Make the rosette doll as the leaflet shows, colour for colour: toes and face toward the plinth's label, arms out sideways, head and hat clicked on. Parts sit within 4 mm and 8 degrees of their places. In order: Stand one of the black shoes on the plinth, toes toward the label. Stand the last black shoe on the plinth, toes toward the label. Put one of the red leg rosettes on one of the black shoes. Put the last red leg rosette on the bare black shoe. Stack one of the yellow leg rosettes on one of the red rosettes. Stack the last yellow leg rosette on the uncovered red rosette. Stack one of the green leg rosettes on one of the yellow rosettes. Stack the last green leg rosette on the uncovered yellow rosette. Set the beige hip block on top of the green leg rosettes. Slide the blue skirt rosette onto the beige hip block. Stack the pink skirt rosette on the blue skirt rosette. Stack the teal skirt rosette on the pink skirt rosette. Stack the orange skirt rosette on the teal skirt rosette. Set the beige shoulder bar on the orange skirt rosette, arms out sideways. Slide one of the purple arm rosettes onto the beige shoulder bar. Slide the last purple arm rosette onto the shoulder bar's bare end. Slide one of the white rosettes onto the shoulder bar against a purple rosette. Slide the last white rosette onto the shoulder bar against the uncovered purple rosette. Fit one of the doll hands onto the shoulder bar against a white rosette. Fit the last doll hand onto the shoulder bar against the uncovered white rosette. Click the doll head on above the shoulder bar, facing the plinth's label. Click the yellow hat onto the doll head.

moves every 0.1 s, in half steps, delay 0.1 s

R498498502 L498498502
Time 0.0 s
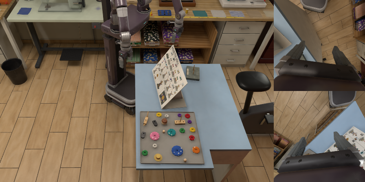C549 R484786569500600500558500582094e474679616 L590804670500600500557500582094e560690698

B498497496
B493490487
B486481474
L492496500 B479471461
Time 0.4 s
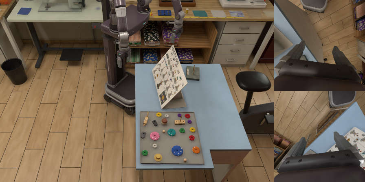C549 R476785568499600500560500580094e466679615 L585804665499600500560501580094e555690693

R489500498 B472463448
B466456439
B462451431
L498498502 B459448426
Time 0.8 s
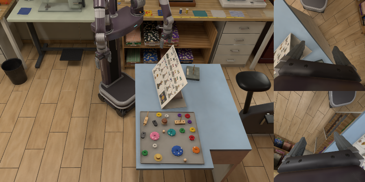C549 R431786564500600500573500568094e430679613 L555804641500600500573500569094e531690675

B458447424
B458447425
B460450429
B463452434
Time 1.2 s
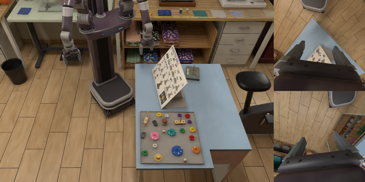C549 R375786571500600500586499551094e385679619 L513804620500600501586500551094e497690658

B469459443
B475466453
B481475465
B489485479
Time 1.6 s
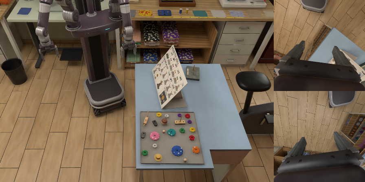C549 R340786582501600500592499539094e357679627 L483803611500600501592499539094e473690651

hold
B504500497
B512503496
B520503493
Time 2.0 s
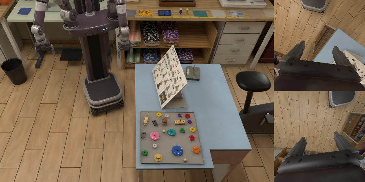C549 R337785583500600500593500537094e355679627 L481803609500600500593500537094e471690648

B528504489
B534504486
B541505483
B547506482
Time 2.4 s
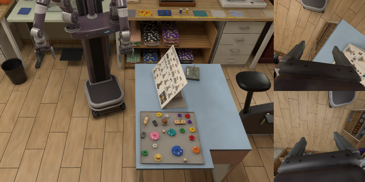C549 R339786574500600500594500533094e358679617 L483803594500600500594500533094e476690634

B553507479
B557507477
B562508475
B564508474
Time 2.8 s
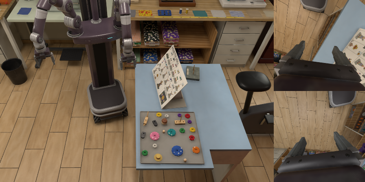C549 R343785555500600500597500526094e364679600 L489804565500600500597500526094e483690609

B569508472
B570508472
B570508471
B570508471
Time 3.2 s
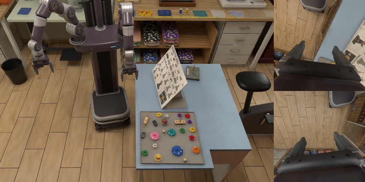C549 R345786537500600500598500519094e370679578 L491804537500600501598500519094e488690578

B570508471
B568508473
B565508474
B562508475
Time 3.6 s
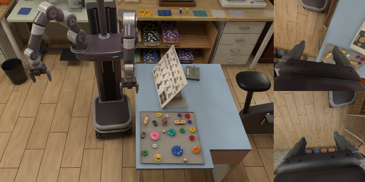C549 R345786518500600500599500511094e374679557 L491804505500600501599500511094e492690546

B557507476
B553506479
B547506481
B541505483
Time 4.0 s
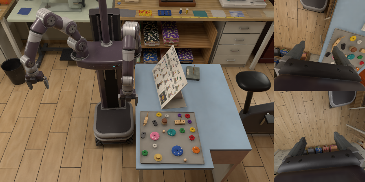C549 R344786502500600500600500505094e376679539 L489804481500600501600500505094e493690522

B533504486
B527503489
B520503492
B511502496
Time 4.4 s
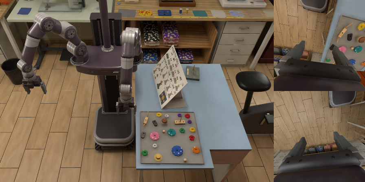C549 R344786494500600500600500501094e376679530 L487804468500600501600500502094e492690509

hold
hold
hold
hold
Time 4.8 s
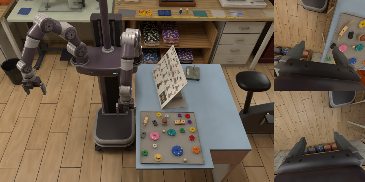C549 R344785494500600500600500501094e376679529 L487803467500600500600500501094e492690508

hold
hold
hold
hold
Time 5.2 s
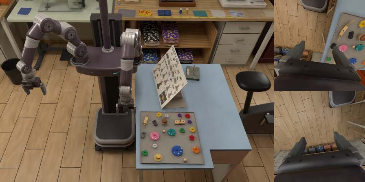C549 R344786493500600500600500501094e376679529 L487804467500600501600500501094e492690507

L505486503500496500500
L511478504500490500497
L526488505500472500500
L540506508500452500495
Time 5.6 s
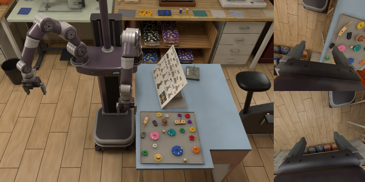C549 R344786494500600500600500501094e376679529 L489801467500600500599500511091e494689509

L553526511500436500500
L560538512500430500497
L562546512500426500500
L559546510498426498496
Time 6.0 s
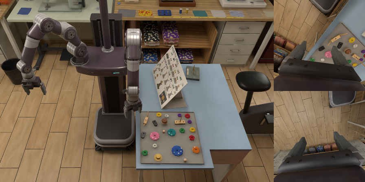C549 R344786494500600500600500501094e376679529 L501808469499600501583500556085e500692506

L560546512498428498500
L560546512498428500497
L562546512500426500500
L562548512500426498497
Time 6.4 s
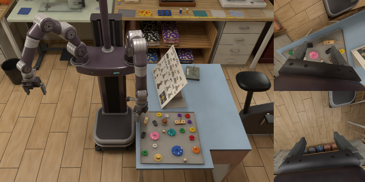C549 R344785494500600500600500501094e376679529 L515820471499600501537500593075e509699502

L562548512500428498500
L560546512498428498497
L559544510498430498500
L559544510498432498500
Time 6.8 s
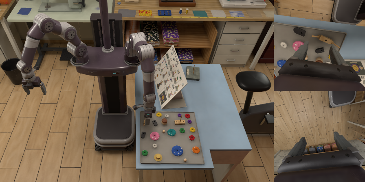C549 R344785494500600500600500501094e376679529 L525828473500600500492500600072e518707499

L557540511500446500500
L553534511500460498500
L540522508500478498500
L526512507
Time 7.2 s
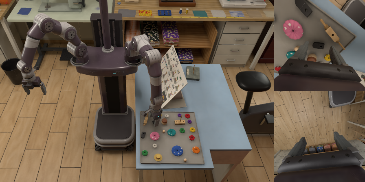C549 R344785494500600500600500501094e376679529 L536836475500600500462500593072e526714499

L513502503
hold
hold
hold
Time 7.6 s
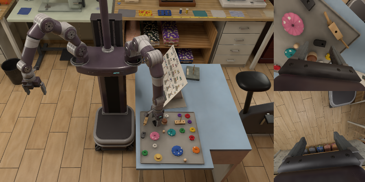C549 R344785494500600500600500501094e376679529 L537836475500600500462500593072e527714499

hold
hold
L500498502
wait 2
L498506502500500500490
L498516502498500500486
L498524502
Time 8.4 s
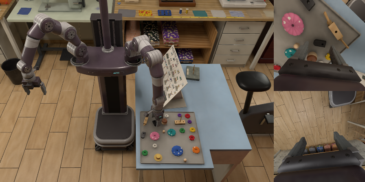C549 R344785494500600500600500501094e376679529 L537837475500600500462500593058e527715499

L500524500
L500520500
L498514502
hold
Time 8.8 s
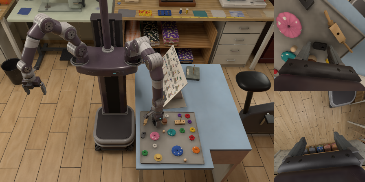C549 R344785494500600500600500501094e376679529 L537842475500600500462500593058e528719497

L500500502500500500481
hold
hold
hold
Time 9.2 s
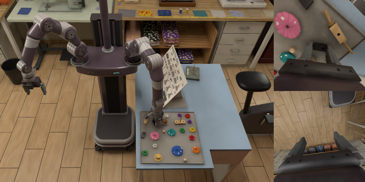C549 R344785494500600500600500501094e376679529 L537843475500600500462500593045e528720497

L500496502
L500486502500500500490
L501472504
L507448515500504500500
L516430529500510500500
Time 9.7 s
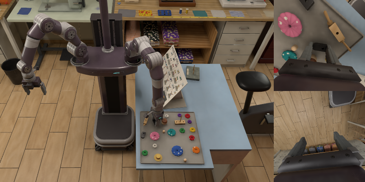C549 R344786494500600500600500501094e376679529 L538837476500600499463501593045e527714499

L528418547500516500500
L537414560502522500500
L542418567502524500500
L543420569502524500500
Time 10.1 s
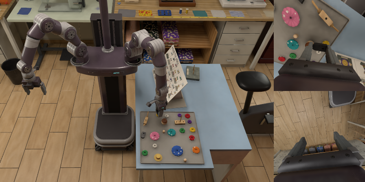C549 R344785494500600500600500501094e376679529 L544820487500600499477501597045e530699512

L543422569502524500500
L543422571502524500500
L544422573502526500500
L544422573504526499500
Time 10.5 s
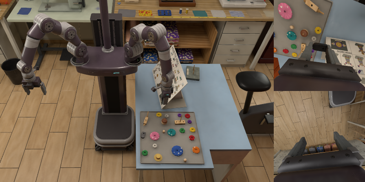C549 R344785494500600500600500501094e376679529 L553804501500600498494502600045e530686527

L546422572504526497500
L546422572502526500500
L546424574502528500500
L548426576504530499500
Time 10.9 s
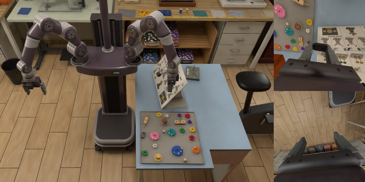C549 R344785494500600500600500501094e376679529 L562788516500600498513502599045e526676542

L551430577504534499500
L553434577504536499500
L557438580502540500500
L562444581504544499500
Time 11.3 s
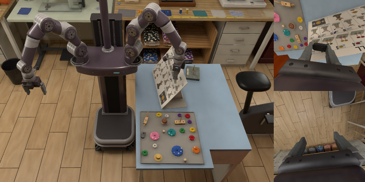C549 R344785494500600500600500501094e376679529 L573774531501600498538502593045e523672551

L566454584504550499500
L570468584504556497500
L571488587502558498500
L570508590504558499500
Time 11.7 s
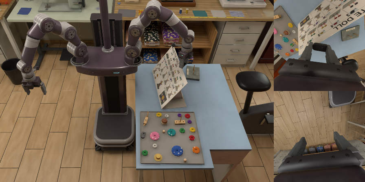C549 R344785494500600500600500501094e376679529 L586768548501600498570501572045e529673557

L563526589504554499500
L559542588502552498500
L552558583502546498500
L547566580502542498500
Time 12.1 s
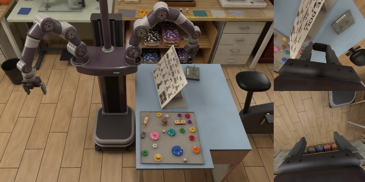C549 R344785494500600500600500501094e376679529 L598776566500600498591501542045e541680564

L542572577502538498500
L540576575502536498500
L538580574504534497500
L535584572502532498500
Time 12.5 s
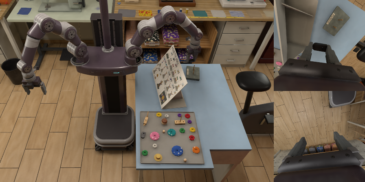C549 R344785494500600500600500501094e376679529 L607791581500600498599501517045e553691572

L535584570502532498500
L535582568502530498500
L535580568502530498500
L532574567502528498500
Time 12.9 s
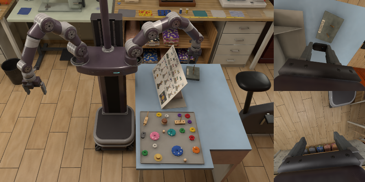C549 R344785494500600500600500501094e376679529 L615810597499600498600501493045e563707581

L529560559502522498500
L524546548502514498500
L519528535502508498500
L513516524
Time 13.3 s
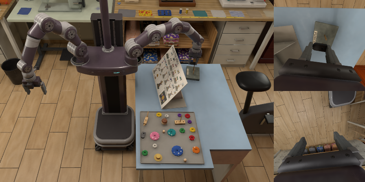C549 R344785494500600500600500501094e376679529 L619818606500600498599500484045e567719587

hold
hold
hold
hold
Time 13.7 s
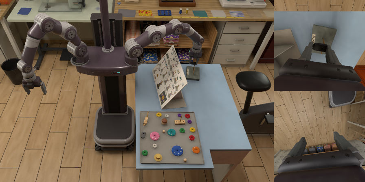C549 R344785494500600500600500501094e376679529 L620819607500600499599500483045e568721588

hold
hold
L498498498
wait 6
L504502501
L509506504
L509506504
L507504505500500500500
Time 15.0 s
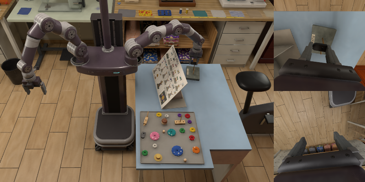C549 R344785494500600500600500501094e376679529 L622820608500600499599500483045e569723588

L502508502
L500510500
L498512500
L498514500
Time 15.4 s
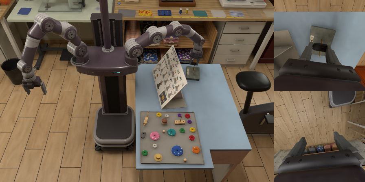C549 R344785494500600500600500501094e376679529 L622822608500600499599500483045e569726589

L498526498
L500540498
L500552498
L498556500
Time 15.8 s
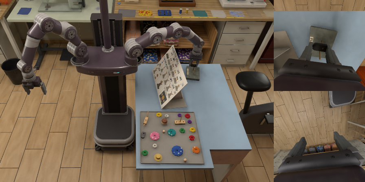C549 R344785494500600500600500501094e376679529 L622829608499600499599500483045e570732589

L498546500
L498532500
L500516498
L498504498
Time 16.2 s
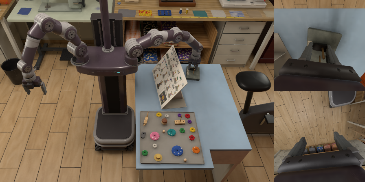C549 R344785494500600500600500501094e376679529 L622838608499600499599500483045e571738589

hold
hold
L500498500500500500515
L500498500500500500509
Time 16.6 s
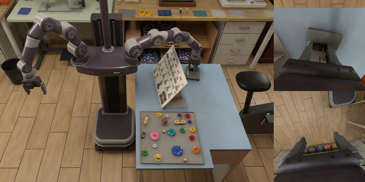C549 R344785494500600500600500501094e376679529 L622838608500600499599500483045e571738589

hold
hold
L498494498
L498484500
